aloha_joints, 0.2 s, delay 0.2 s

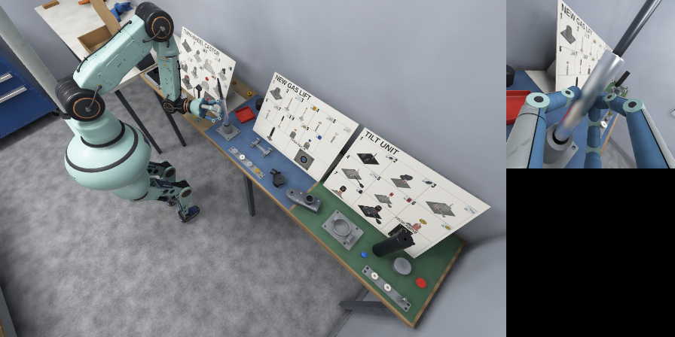R joints 2 58 132 57 -100 103, 399 -226 152, 53 -85 0, -85 -53 3, 17, tips 0 -25 147, 5 11 141, -6 10 141. Torso joints 284. Base. Camera 8 -881 936, 31 38 -87, 72 -69 -4
[0.040, 1.011, 2.303, 0.998, -1.737, 1.798, 0.12, 0.000, -0.025, 0.147, 0.005, 0.011, 0.141, -0.006, 0.010, 0.141, 0.284, 0.000, 0.000, 0.000]

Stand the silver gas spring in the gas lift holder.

[0.038, 1.114, 2.232, 1.005, -1.755, 1.825, 0.01, 0.000, 0.008, 0.129, -0.014, -0.008, 0.123, 0.014, -0.008, 0.123, 0.284, 0.000, 0.000, 0.000]
